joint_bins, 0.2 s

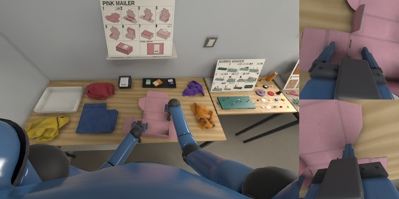R joints -13 14 72 -4 -70 15, 570 -115 55, 29 0 -96, -2 -100 -1, 0. L joints -23 -12 89 -19 -44 32, 451 108 20, 60 -2 -80, -2 -100 0, 87. Torso joints 805. Base. Camera 97 6 918, 55 5 -83, 9 -100 0

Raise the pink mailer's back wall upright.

127 120 144 127 122 129 3 128 128 128 128 128 128 235 128 128 128 128
